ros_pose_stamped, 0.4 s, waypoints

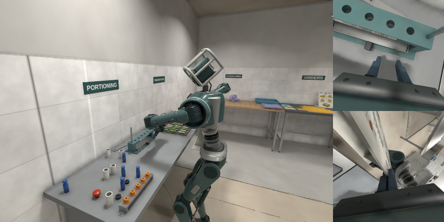R 108 -409 187, -40 61 -68, -87 -1 50, 2. L 462 -93 64, 46 4 -89, 8 -100 -1, 40. Base. Camera -145 1074 638, 38 -89 -25, -92 -39 1
right_pose: {position: {x: 0.1082, y: -0.4089, z: 0.1874}, orientation: {x: -0.590, y: 0.702, z: 0.396, w: 0.048}}
right_gripper: {position: 0.0025}
left_pose: {position: {x: 0.4617, y: -0.0929, z: 0.0642}, orientation: {x: -0.971, y: -0.038, z: -0.237, w: 0.012}}
left_gripper: {position: 0.0403}
base: {forward: 0.0000, left: 0.0000, turn_left: 0.000}

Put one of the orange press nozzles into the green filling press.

right_pose: {position: {x: 0.1081, y: -0.4087, z: 0.1878}, orientation: {x: -0.589, y: 0.702, z: 0.397, w: 0.047}}
right_gripper: {position: 0.0003}
left_pose: {position: {x: 0.4514, y: 0.0048, z: 0.0803}, orientation: {x: -0.955, y: -0.178, z: -0.233, w: 0.044}}
